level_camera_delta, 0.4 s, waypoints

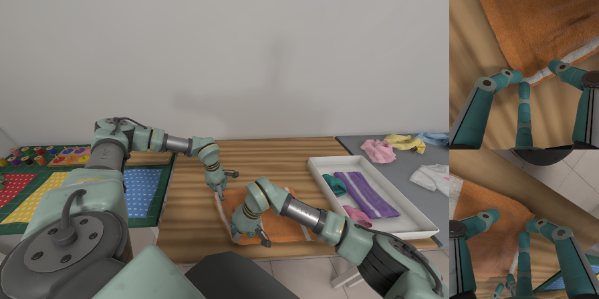R 45 615 275, -24 97 -2, -97 -24 -5, 31, tips 0 -47 146, 10 6 147, -10 6 147. L -21 614 467, 17 98 1, 22 -3 -97, 31, tips 0 47 146, 10 -6 147, -10 -6 146. Base. Head 37 39. Camera 1440, 0 63 77, 100 0 0

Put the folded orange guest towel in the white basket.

R506464500501499497499t500500500i500500500m500500500 L508464502497483503501t500501500i501499501m500500500 B500500500 E500500
